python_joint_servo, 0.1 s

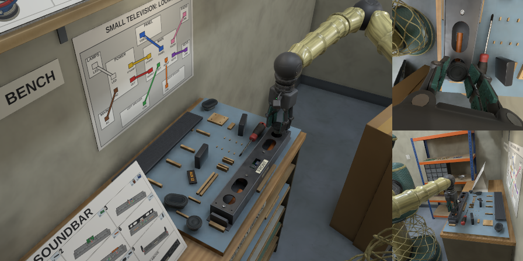R joints 123 71 60 131 99 84 1, 534 -320 119, -1 1 -100, 83 -56 -1, 45. Torso joints 570. Base. Camera 631 727 897, 15 -77 -62, -98 -18 -1
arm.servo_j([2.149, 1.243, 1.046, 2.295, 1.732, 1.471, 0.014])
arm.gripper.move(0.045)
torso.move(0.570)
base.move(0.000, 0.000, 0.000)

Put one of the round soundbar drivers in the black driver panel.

arm.servo_j([2.129, 1.238, 1.031, 2.297, 1.707, 1.447, 0.020])
arm.gripper.move(0.035)
